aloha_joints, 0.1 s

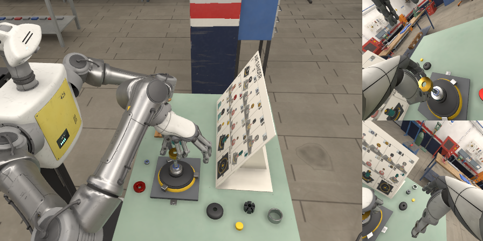R joints 82 58 -40 107 -110 102 -122, 587 -152 315, 0 0 -100, 100 0 0, 104, tips 9 -10 133, 25 112 135, 7 113 135, -11 113 131. L joints 58 32 -48 133 47 -95 51, 530 -14 157, 3 -2 -100, -76 64 -3, 39, tips 14 -23 134, 26 -79 135, 7 -78 135, -11 -47 60. Torso joints 715. Base. Camera 676 -686 910, -13 74 -66, 99 13 -4
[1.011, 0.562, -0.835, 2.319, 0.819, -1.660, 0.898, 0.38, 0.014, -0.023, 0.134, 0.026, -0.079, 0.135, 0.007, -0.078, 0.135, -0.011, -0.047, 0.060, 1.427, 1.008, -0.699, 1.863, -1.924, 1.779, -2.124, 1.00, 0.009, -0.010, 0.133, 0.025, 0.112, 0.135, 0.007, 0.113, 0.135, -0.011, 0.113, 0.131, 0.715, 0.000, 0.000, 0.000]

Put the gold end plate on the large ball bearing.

[1.000, 0.562, -0.844, 2.324, 0.805, -1.655, 0.898, 0.24, 0.014, -0.037, 0.131, 0.025, -0.073, 0.133, 0.007, -0.072, 0.133, -0.011, -0.047, 0.060, 1.427, 1.008, -0.699, 1.864, -1.924, 1.779, -2.124, 1.00, 0.009, -0.010, 0.133, 0.025, 0.112, 0.135, 0.007, 0.113, 0.135, -0.011, 0.113, 0.131, 0.715, 0.000, 0.000, 0.000]
